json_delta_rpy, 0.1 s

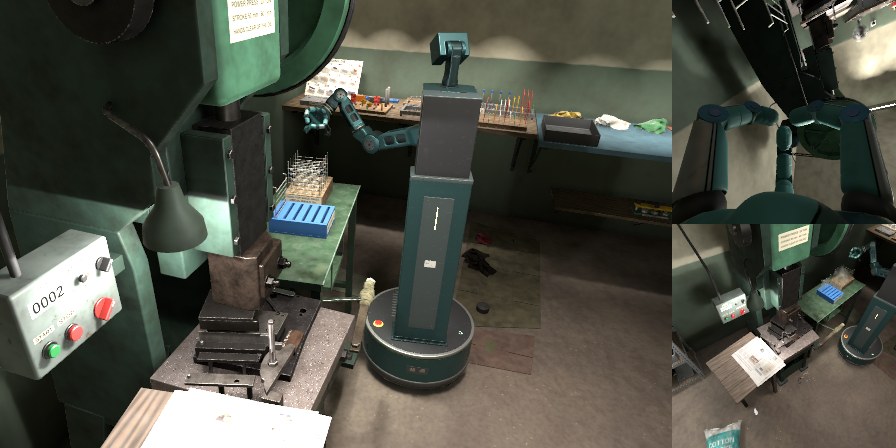R 108 570 1136, -94 30 -14, -29 -56 77, 15, tips 0 -16 137, 14 8 136, -14 8 137. Base. Camera -1901 173 1754, 87 11 -47, 14 -99 3

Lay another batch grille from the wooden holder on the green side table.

{"arm": {"position": {"x": 2.3, "y": -0.5, "z": -2.7}, "rotation": {"roll": 0.5, "pitch": -0.6, "yaw": 0.5}, "grip": 0.11}}
